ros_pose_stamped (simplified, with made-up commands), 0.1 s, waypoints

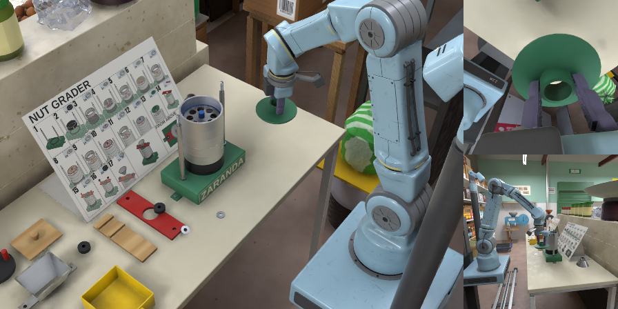R 435 -77 182, 1 0 -100, 81 -58 0, 37. Base. Camera -159 844 1091, 45 -55 -70, -78 -63 0
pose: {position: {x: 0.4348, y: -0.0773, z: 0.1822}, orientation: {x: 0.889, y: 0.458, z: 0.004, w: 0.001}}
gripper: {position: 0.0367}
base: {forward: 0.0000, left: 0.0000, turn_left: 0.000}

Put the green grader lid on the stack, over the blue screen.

pose: {position: {x: 0.4407, y: -0.0377, z: 0.2178}, orientation: {x: 0.887, y: 0.461, z: 0.000, w: -0.001}}
gripper: {position: 0.0000}
base: {forward: -0.0001, left: 0.0002, turn_left: 0.000}
